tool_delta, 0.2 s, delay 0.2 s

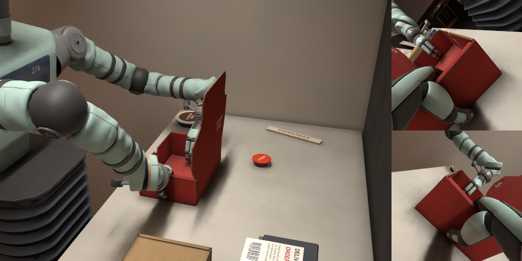R -77 644 954, 9 96 26, 32 -27 91, 4, tips 12 31 103, 17 47 103, 4 48 103. L -5 654 1159, -2 100 -6, 35 6 94, 41, tips 13 -12 104, 18 -67 105, 3 -64 105. Base. Camera 1467, 0 44 90, 100 0 0

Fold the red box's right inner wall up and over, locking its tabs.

R497501502499501499496t504524489i500488496m500496499 L500500507501500500501t498499501i500500500m500496500 B500500500
